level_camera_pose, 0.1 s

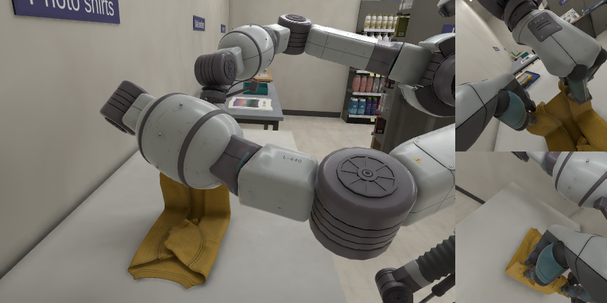R -16 326 731, 5 97 25, -18 25 -95, 0, tips 18 41 153, 30 60 154, 7 63 155. L -139 327 756, 5 97 24, -17 25 -95, 0, tips 19 -45 154, 31 -64 155, 6 -65 155. Base. Camera 494, 1 36 93, 100 -3 0
R496582433505597525482525405000t500500500i500500500m500500500 L465582439505597524483525405000t500500500i500500500m500500500 B500500500

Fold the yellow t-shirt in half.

R496581432504597525482526405000t507531489i499481491m500489495 L465581438505597525483525405000t506467487i497522490m501511495
